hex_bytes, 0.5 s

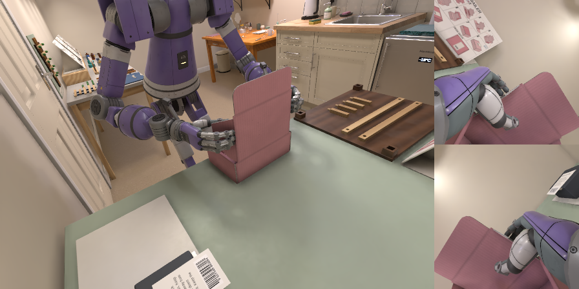R -14 300 521, 99 0 12, 12 0 -99, 59, tips 15 11 124, 21 84 125, 4 85 125, -13 83 122. L 157 299 640, -45 0 -89, -89 0 45, 58, tips 15 -11 125, 21 -84 125, 4 -85 126, -12 -83 122. Base. Camera 1261, -8 56 83, 99 14 0

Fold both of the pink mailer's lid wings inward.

82F83C5778DE80980D66C80080080080080080080080080080080080082C7AA57F71582E7F7668800800800800800800800800800800800800800800800
